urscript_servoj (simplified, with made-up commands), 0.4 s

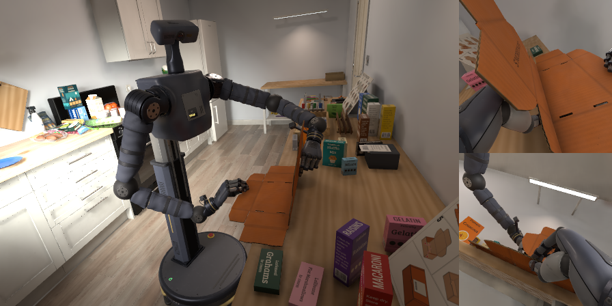R joints -17 21 -32 89 -1 57 9, 362 -41 859, 73 66 -14, 10 10 99, 0, tips 14 45 122, 16 57 125, 4 59 124, -13 58 123, -27 58 109. L joints 64 33 -77 69 123 -55 -54, 568 61 919, -20 -32 -92, -30 92 -26, 5, tips 14 -32 125, 16 -62 125, 6 -44 75, -10 -40 66, -21 -39 59. Torso joints 744. Base. Camera 842 -834 1401, -52 77 -38, 85 52 -10
right: servoj([-0.3024, 0.3732, -0.5602, 1.5495, -0.0160, 0.9907, 0.1640])
right: rq_move(255)
right: set_thumb([0.014, 0.045, 0.122])
right: set_index([0.016, 0.057, 0.125])
right: set_middle([0.004, 0.059, 0.124])
right: set_ring([-0.013, 0.058, 0.123])
right: set_little([-0.027, 0.058, 0.109])
left: servoj([1.1253, 0.5695, -1.3524, 1.2076, 2.1473, -0.9601, -0.9481])
left: rq_move(241)
left: set_thumb([0.014, -0.032, 0.125])
left: set_index([0.016, -0.062, 0.125])
left: set_middle([0.006, -0.044, 0.075])
left: set_ring([-0.010, -0.040, 0.066])
left: set_little([-0.021, -0.039, 0.059])
set_torso([0.744])
set_base([0.000, 0.000, 0.0000])

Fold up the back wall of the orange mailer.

right: servoj([-0.2955, 0.3714, -0.5564, 1.5721, -0.0088, 0.9437, 0.1716])
right: set_thumb([0.021, 0.071, 0.107])
right: set_index([0.020, 0.036, 0.115])
right: set_middle([0.004, 0.057, 0.122])
right: set_ring([-0.013, 0.057, 0.123])
left: servoj([1.2488, 0.6162, -1.5261, 1.4551, 1.8797, -0.8342, -0.6875])
left: rq_move(239)
left: set_thumb([0.015, -0.032, 0.125])
left: set_middle([0.006, -0.044, 0.074])
left: set_ring([-0.010, -0.040, 0.065])
set_base([0.000, 0.000, 0.0003])
